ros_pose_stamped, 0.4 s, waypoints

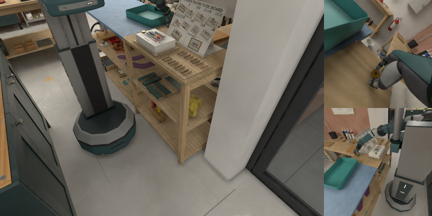R 34 754 878, 0 0 -100, -1 100 0, 23, tips 15 20 124, 15 74 125, 6 43 74. Base. Camera 1341 -216 1486, -61 39 -68, 57 82 -3
pose: {position: {x: 0.0342, y: 0.7544, z: 0.8782}, orientation: {x: -0.007, y: 1.000, z: -0.002, w: 0.000}}
gripper: {position: 0.0229}
thumb: {thumb_x: 0.0153, thumb_y: 0.0204, thumb_z: 0.1240}
index: {index_x: 0.0153, index_y: 0.0735, index_z: 0.1252}
middle: {middle_x: 0.0060, middle_y: 0.0431, middle_z: 0.0740}
base: {forward: 0.0000, left: 0.0000, turn_left: 0.000}

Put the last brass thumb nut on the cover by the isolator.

pose: {position: {x: 0.0342, y: 0.7542, z: 0.8767}, orientation: {x: 0.000, y: 1.000, z: 0.002, w: 0.000}}
gripper: {position: 0.0170}
thumb: {thumb_x: 0.0153, thumb_y: 0.0244, thumb_z: 0.1240}
index: {index_x: 0.0153, index_y: 0.0695, index_z: 0.1252}
middle: {middle_x: 0.0060, middle_y: 0.0433, middle_z: 0.0742}
base: {forward: 0.0002, left: 0.0000, turn_left: -0.001}
